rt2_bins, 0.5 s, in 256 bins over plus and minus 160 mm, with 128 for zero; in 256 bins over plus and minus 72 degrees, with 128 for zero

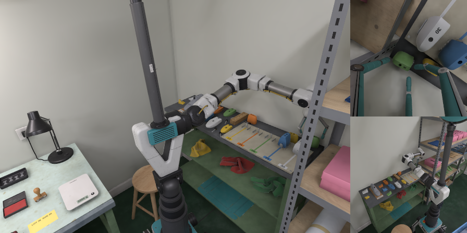R -208 -796 65, 7 -27 -96, 97 24 0, 65, tips 0 -67 199, 21 13 199, -21 13 199. Base. Camera -764 304 813, 78 -39 -49, -49 -87 -9

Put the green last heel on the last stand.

0 128 128 109 128 128 128 161 128 128 128 128 128 128 128 128 128 128 128 128
